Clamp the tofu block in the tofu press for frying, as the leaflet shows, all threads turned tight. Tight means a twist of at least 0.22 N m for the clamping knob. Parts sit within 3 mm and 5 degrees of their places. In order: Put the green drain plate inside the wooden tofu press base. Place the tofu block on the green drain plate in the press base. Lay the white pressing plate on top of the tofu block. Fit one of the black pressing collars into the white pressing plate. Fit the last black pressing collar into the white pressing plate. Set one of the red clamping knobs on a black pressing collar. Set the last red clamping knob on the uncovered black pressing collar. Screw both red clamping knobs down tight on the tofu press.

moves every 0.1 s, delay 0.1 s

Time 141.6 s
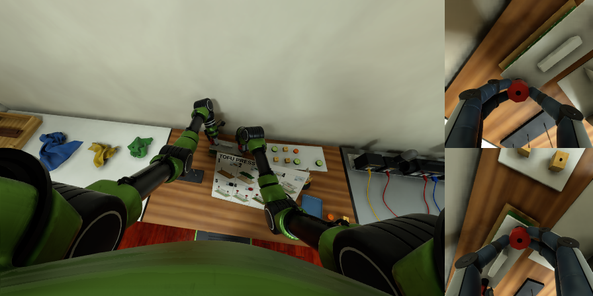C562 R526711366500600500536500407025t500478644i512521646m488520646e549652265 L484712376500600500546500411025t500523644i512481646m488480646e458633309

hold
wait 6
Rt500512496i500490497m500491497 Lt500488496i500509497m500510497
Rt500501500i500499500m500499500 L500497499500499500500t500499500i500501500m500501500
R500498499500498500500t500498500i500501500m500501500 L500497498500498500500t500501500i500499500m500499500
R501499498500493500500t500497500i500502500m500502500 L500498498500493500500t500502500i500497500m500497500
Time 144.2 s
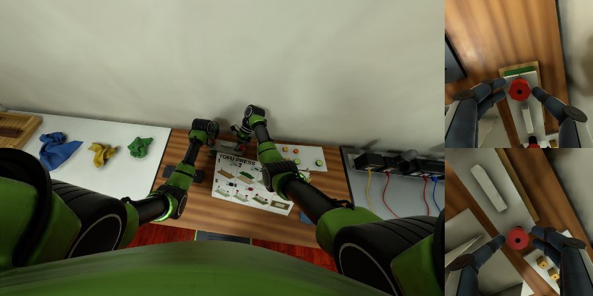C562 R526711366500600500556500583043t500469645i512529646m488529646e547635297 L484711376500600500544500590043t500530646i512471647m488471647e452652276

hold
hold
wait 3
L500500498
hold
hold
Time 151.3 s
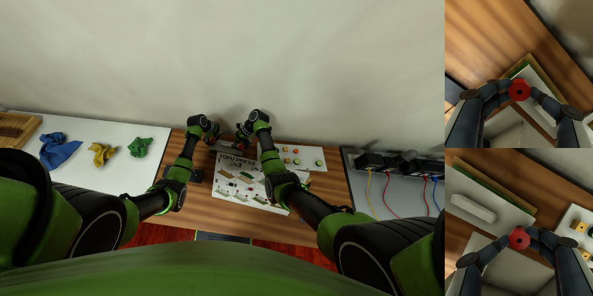C562 R525711366501600500598499522025t500478645i512520646m488521647e550644284 L485712376499600500594501534025t500524645i512480646m488482646e452649285

R501499499501559501500 L500498500500560499500t500476491i500519493m500517494
R500499499501559501500 L500499500500560500500
R500499499501559500500 L500499500500559500500i500520493
R500499499501559500500 L500498500499559500500
R500499500501558500500 L500498499499559500500
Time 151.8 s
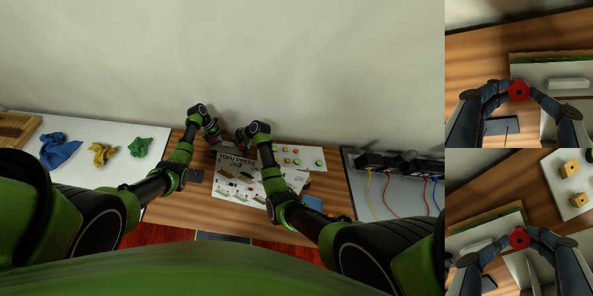C562 R526712366501600499577499436025t500478645i512520646m488521647e551651269 L484712376500600501584501446025t500523645i512480646m488482646e454640301

R500499500501555500500 L501498499499557500500
R500498501501538500500 L501498498499540500500
R500498500502519500500
L501498498499506500500
R499498500501501500500
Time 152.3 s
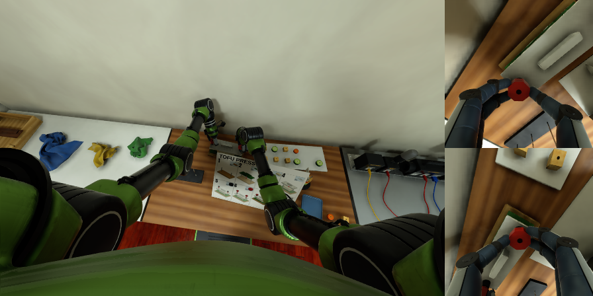C562 R526712366500600500535500406025t500479644i512520646m488521647e549652264 L484712376500600500545500411025t500522645i512479647m488482646e458633310

Rt500520492i500483493m500481493
Rt500521492i500482493m500480493
Rt500517494i500485495m500484495 Lt500483494i500516495m500514495
Rt500506499i500495499m500494499 Lt500494498i500506498m500505498
Rt500499500i500501500m500501500 L501499498500499500500t500501500i500499500m500499500
R500499499500498500500t500498500i500502500m500502500 L502499498500498500500t500502500i500498500m500498500
R500499498500493500500t500497500i500503500m500503500 L502499498500493500500t500503500i500497500m500497500
R501499498500477500500t500496500i500503500m500503500 L501499499500477501500t500504500i500497500m500497500
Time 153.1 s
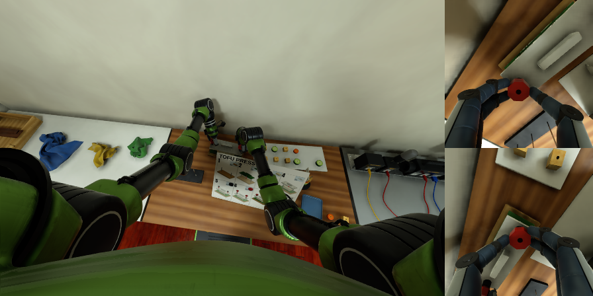C562 R526711366500600500536500407030t500477645i512523647m488524647e549652265 L485712376501600500546500411030t500524645i512477647m488479646e458633309

R501500498500459500500t500493500i500507499m500506499 L501499499500459501500t500506500i500493500m500491500
R501500499500447500500 L500499498500446500500m500490500
R500499499501443501500i500504500 L500499498500441499500i500496500m500493500
R500498500501442501500m500501500 L499499498500441499500m500498500
R500499500500442501500 L500499498500441500500
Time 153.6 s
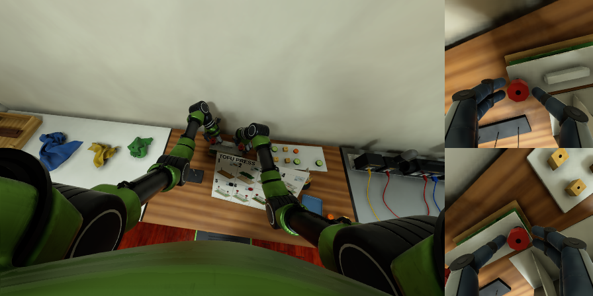C562 R526712365501600500586499450043t500470645i512529646m488530646e551650272 L485712376500600500592500461044t500530645i512470647m488469647e453643297

R500499500500442500500 L500500498500441500500
R500499500500442500500 L500500498500441500500
R500499500500442500500t500500501 L500499498501441500500
R500498500500442501500 L500499498501441500500
R500498499499442500500 L501499498501441500500
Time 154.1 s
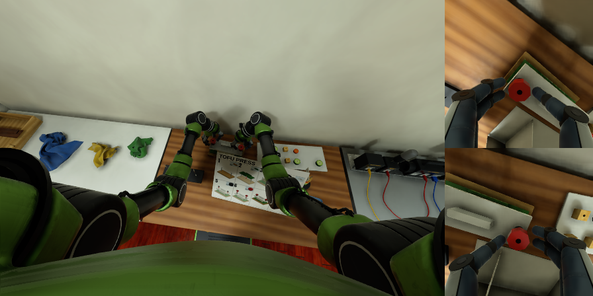C562 R526712366501600501593499537043t500469645i512529647m488530647e550642288 L484712376499600499587501549044t500531645i512470647m488470647e452650281

R500498498499445500500 L501499499501445499500
R499499498499462500500 L502498500502462499500
L501499500501481500500
R500499499500495500500 L501499499501494500500
hold
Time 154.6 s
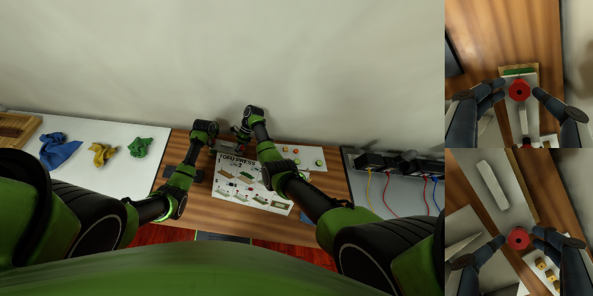C562 R526711366500600500555500583043t500469646i512529647m488530647e547636296 L485712376500600500543500590044t500531645i512470647m488470647e453651277

L500499498500500500500
Rt500505500i500496500m500496500 Lt500497501i500505500m500504500
R500499498t500506500i500495500m500495500 Lt500496501i500506500m500505500
R499499498t500506500i500495500 L500499500m500505500
Rt500506500i500495500m500495500 Lt500495500i500506500m500505500
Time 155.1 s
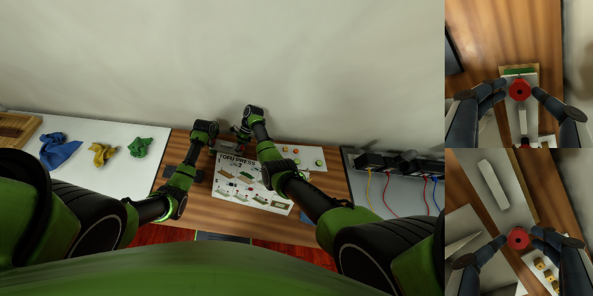C562 R526711366500600500555500583035t500474646i512526647m488526646e547636296 L485712376500600500542500591037t500528646i512474647m488473647e453651277

Rt500501500i500495500m500495500 L500499500t500494500i500506500m500505500
R500499498i500495500m500495500 Lt500494500i500506500m500505500
Ri500495500m500495500 Lt500499500i500506500m500505500
R500499498500502500500t500503499i500499500m500499500 L500500499500502500500t500497499i500502499m500501500
R500499498500507500500t500512496i500493498m500494498 L500500499500507500500t500489496i500509497m500507498
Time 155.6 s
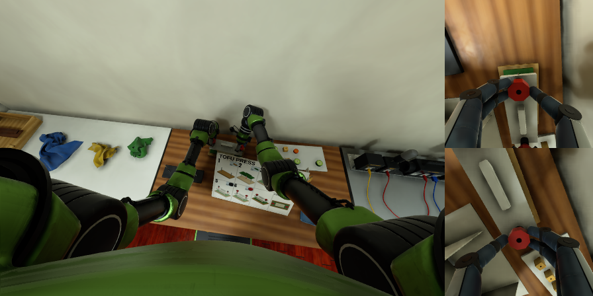C562 R525711365500600500555500583030t500475646i512522647m488521647e547636296 L485712376500600500542500591029t500525646i512479648m488478647e453651277

R500499499500523500500t500521492i500486495m500487495 L500500499500523500500t500479492i500515494m500514495
R500499500500540500500t500525489i500480492m500481493 L500500498500541500500t500474489i500520492m500519493
R501499500500553500500 L500499498500554500500
R501498500501557500500 L500499498500558500500
R501498499501559500500 L500499499500560499500
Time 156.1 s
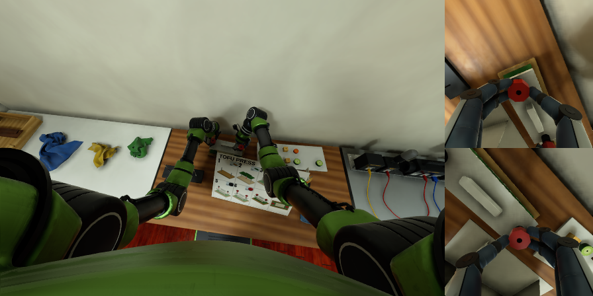C562 R525712365501600500588499547025t500478645i512521646m488520646e550642287 L485712376499600500581501558025t500522645i512481646m488480646e452650282

R501498500501559501500 L500499499500560499500
R501498500501559501500 L499499499500560499500
R501498500501558501500 L499499499500559500500
R501498500501558500500 L499499499500559500500
R501498500501559500500 L500499499499559500500
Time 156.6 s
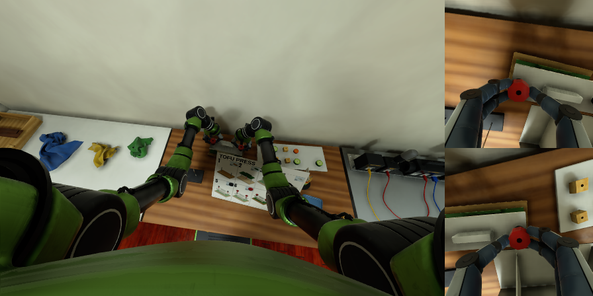C562 R526712366500600499591499459025t500478645i512521646m488520646e551650271 L485712376500600501596501471025t500522645i512481646m488480646e453642298

R500498500501559500500 L500499499499559500500
R500498500501555500500 L500499499499556500500
R500498500501538500500 L500498499499539500500
L500498499499520500500
R500498500t500521492i500482493m500484494
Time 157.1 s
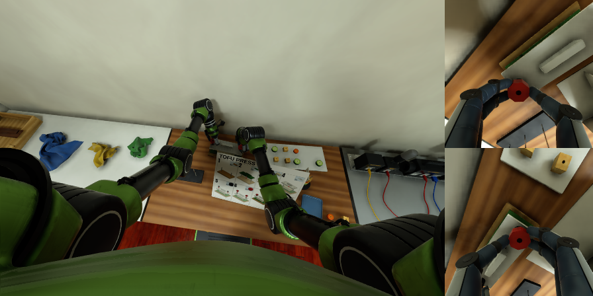C562 R526712366500600499537499407025t500478645i512521646m488520646e549652265 L485712376501600500548500412025t500522645i512481646m488480646e458633310

Rt500518493i500484494m500486495
Rt500517494m500487495
R500498500501500500500t500516495i500485495m500488496
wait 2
Rt500518493i500483494m500486495 L500498499
Rt500521492i500481493m500484494
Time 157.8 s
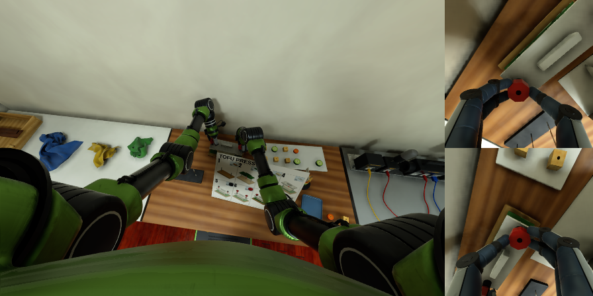C562 R526712366500600500536500407025t500479645i512521646m488520646e549652264 L485712376500600499545499411025t500522645i512481646m488480646e458633310

Rt500523490i500480492m500482493
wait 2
Rt500512496i500489497m500491497 Lt500487496i500510497m500510497
Rt500499500i500499500m500499500 L500498499500499500500t500499500i500501500m500501500
R500498498500498500500t500498500i500501500m500501500 L500498499500498500500t500501500i500499500m500499500
R501499498500494500500t500497500i500502500m500502500 L501498498500493500500t500502500i500497500m500497500
R501499498500477500500t500497500i500503500m500503500 L501499498501477500500t500503500i500496500m500496500
R501500498500459500500t500494500i500506500m500507500 L500499498501459500500t500506500i500491500m500493500
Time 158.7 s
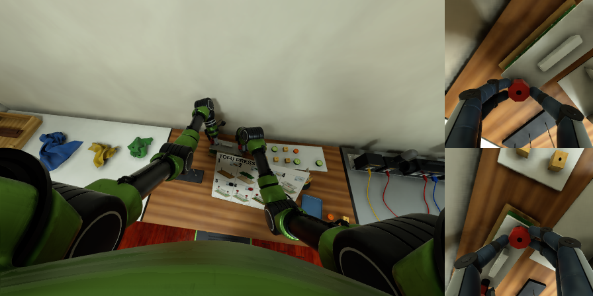C562 R526711366500600500545500410031t500475645i512524647m488523646e550652265 L485711376500600500555500416031t500525645i512478647m488476647e458634309

R501499499500447500500t500494500m500508500 L499500498500446500500t500506500m500494500
R500499499500442500500t500496500m500505500 L499499498500442500500t500503500i500495500
R500499500500441500500 L500499498500441499500t500501500
R500499500500441501500 L500499498500441499500
R500499500500441501500 L500499498500441499500
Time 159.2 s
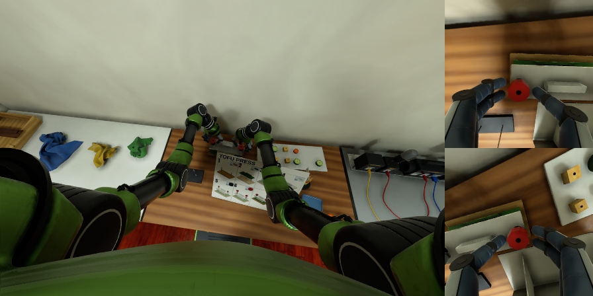C562 R526712366501600500597499476043t500470645i512529647m488529647e551648276 L485712376500600500599500488043t500530646i512471647m488470647e452645294

R500499500500442501500 L500499498500441500500
R500499499500442500500 L501499498501442500500
R500499499500441500500 L501499498501442500500
R500499499500441500500 L501499498501441500500
R500498499499445500500 L501499499501444500500
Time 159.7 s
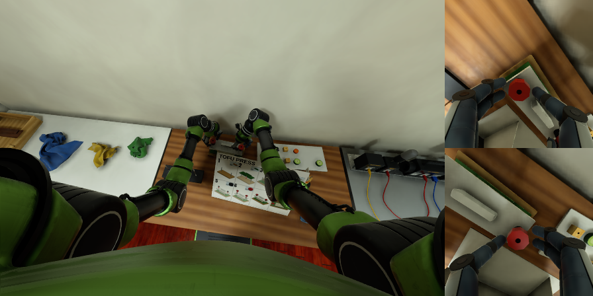C562 R526712366501600501578499562043t500470645i512530647m488529647e549639292 L484712376499600499570501571043t500530646i512471647m488470647e452651280

R499498499499462500500 L501499500501462499500
R499498499499481500500 L501499500501481499500
hold
hold
hold
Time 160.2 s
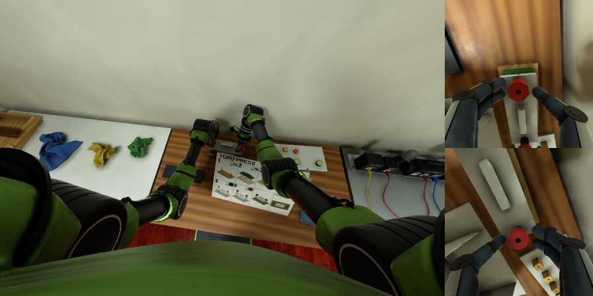C562 R526711366500600500553500585043t500470645i512530647m488529647e547635297 L485711376501600500542500591043t500530646i512471647m488470647e453651277

hold
hold
L500500498
L500501498
hold
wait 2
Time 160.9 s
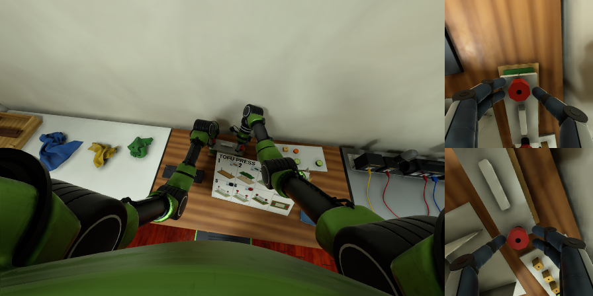C562 R526711366500600500553500585043t500470645i512530647m488529647e547635297 L485712376500600500542500591043t500530646i512471647m488470647e453651277

R499499497t500503500i500495499m500496500 L499499499t500496500i500505500m500504500
Rt500504500i500494499m500495500 Lt500495500i500506500m500505500
R499500497m500495500 Lt500495500m500505500
Rt500504500i500495500m500495500 Lt500495500i500506500m500505500
Rt500504500i500496500m500495500 L500500499t500499500i500506500m500505500
R500499498t500504500i500496500m500495500 L500500499500501500500i500506500m500505500
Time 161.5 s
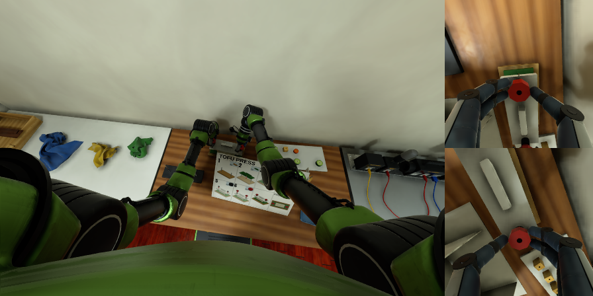C562 R525712366500600500553500585031t500475645i512523646m488523647e546635297 L485712376500600500542500591031t500526646i512479647m488477647e453651277

R500499498500502500500t500499500i500496500m500495500 L500500499500502500500t500501500i500506500m500505500
R500499498500507500500t500503499i500497499m500497499 L500499499500507500500i500501500m500505500
R500499499501523500500t500513496i500490497m500490497 L500499499500523500500t500495498i500504498m500503499
R500499499501540500500t500522492i500484495m500484494 L500499499500540500500t500485495i500511496m500509497
R500499499500552500500t500523491i500482494m500481493 L500499499500552500500t500476491i500518493m500514494
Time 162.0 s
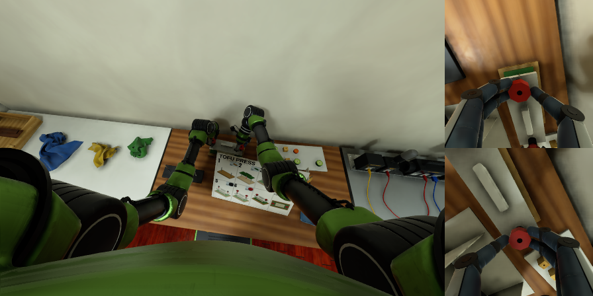C562 R525712366501600500572499569027t500477645i512521646m488521647e548638293 L485712376500600499563500578028t500526645i512481647m488481647e452651278

R501499499500556501500t500523491m500480493 L500499499500557500500t500480493i500515494m500512495
R501499499500557501500 L500499499500558500500t500479492i500516494m500514495
R501499499501557501500m500481493 L500498499500558499500t500477491i500518493m500516494
R500499499501557500500 L500498498500558499500t500478492i500517494m500515495
R500499499501558500500 L500498498500558499500t500482494i500514495m500512496
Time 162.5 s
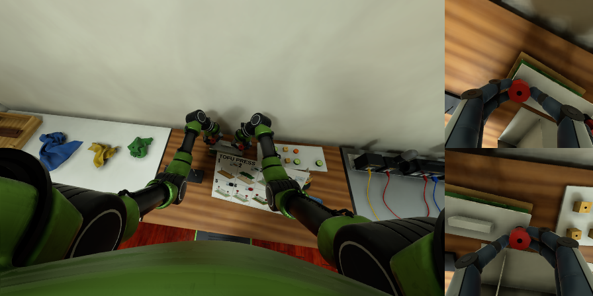C562 R525712366501600500599499489026t500477645i512520646m488520646e551647278 L484712376499600500600501500026t500524645i512482646m488481646e452646291

R500499499500558500500 L500498498500558499500t500483494m500511496
R500499499501557500500 L500499498500558499500
R500499499501557500500 L500499498500558500500
R500498499501554500500 L500498498499554500500i500514495
R499498499501537500500 L500498498499537500500
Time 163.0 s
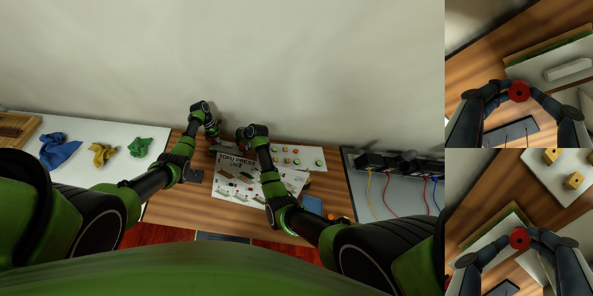C562 R526712366500600499555499417026t500477645i512520646m488520646e550651266 L484712376500600501563501422026t500524645i512481647m488481646e456636306

R499498500502519500500 L500498498499519500500
Rt500520492i500484494m500483494
Rt500521492i500483494m500482493 L500498498500501500500t500481493i500516494m500514495
Rt500522491i500482493m500481493 Lt500479492i500518493m500516494
Rt500517494i500486495m500485495 Lt500483494i500514495m500513496
R499498499500499500500t500506499i500495499m500495499 Lt500494499i500505499m500504499
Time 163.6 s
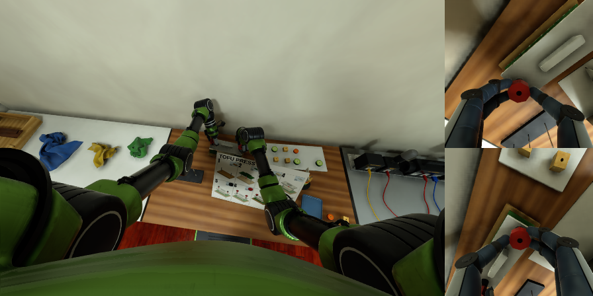C562 R525712366500600500540500408026t500478644i512520646m488521647e549652264 L484712376500600500550500413026t500524644i512481647m488481646e458634309

Rt500499500i500501500m500501500 L500498498500499500500t500501500i500499500m500499500
R500499499500497499500t500498500i500502500m500502500 L500498498500498500500t500502500i500498500m500498500
R500499498500493499500t500497500i500503500m500503500 L500499498500493500500t500503500i500497500m500497500
R501499498500477499500t500496500i500504500m500504500 L500499498500477500500t500504500i500496500m500496500
R501499498500460500500t500493500i500507500m500507500 L500499498500460500500t500506500i500490499m500492499
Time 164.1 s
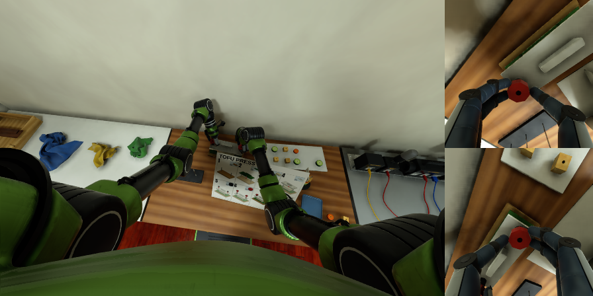C562 R526712366500600499550499413033t500474645i512524647m488524647e550652265 L485712376500600500559500419033t500528645i512478647m488477647e457635308

R501499499500448500500t500495500 L500499498500448500500t500503501i500492500m500493500
R500499500500444501500i500504500 L500499498500443499500i500495500m500495500
R500499500500443501500m500501500 L500499499500442499500
R500499500500443501500 L500499498501442499500
R500499500500443501500 L500499498501443500500
